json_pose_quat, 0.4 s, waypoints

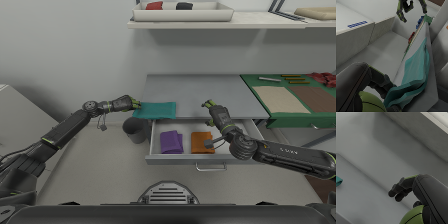R 446 -188 851, 64 12 -76, 75 13 65, 72, tips 15 3 124, 24 90 125, 7 90 125, -10 40 66, -21 39 59. L 540 175 797, 50 -51 -70, 0 81 -59, 3, tips 15 -39 124, 24 -57 125, 7 -56 125, -10 -41 57, -22 -41 52. Base. Head 0 50. Camera 98 0 1280, 64 0 -76, 0 -100 0
{"right": {"position": [0.446, -0.188, 0.851], "rotation": [0.221, 0.601, 0.720, 0.268], "gripper": 0.072, "thumb": [0.015, 0.003, 0.124], "index": [0.024, 0.090, 0.125], "middle": [0.007, 0.090, 0.125], "ring": [-0.010, 0.040, 0.066], "little": [-0.021, 0.039, 0.059]}, "left": {"position": [0.540, 0.175, 0.797], "rotation": [0.248, -0.083, 0.918, -0.299], "gripper": 0.003, "thumb": [0.015, -0.039, 0.124], "index": [0.024, -0.057, 0.125], "middle": [0.007, -0.056, 0.125], "ring": [-0.010, -0.041, 0.057], "little": [-0.022, -0.041, 0.052]}, "base": [0.000, 0.000, 0.000], "head": [0.000, 0.870]}

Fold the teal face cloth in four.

{"right": {"position": [0.445, -0.188, 0.851], "gripper": 0.073, "index": [0.024, 0.091, 0.125], "middle": [0.007, 0.091, 0.125], "ring": [-0.010, 0.041, 0.066], "little": [-0.022, 0.039, 0.060]}, "left": {"position": [0.540, 0.160, 0.821], "rotation": [0.252, -0.068, 0.934, -0.244], "gripper": 0.000, "thumb": [0.016, -0.052, 0.119], "index": [0.023, -0.050, 0.123], "middle": [0.006, -0.050, 0.122], "ring": [-0.010, -0.043, 0.056], "little": [-0.021, -0.042, 0.051]}}
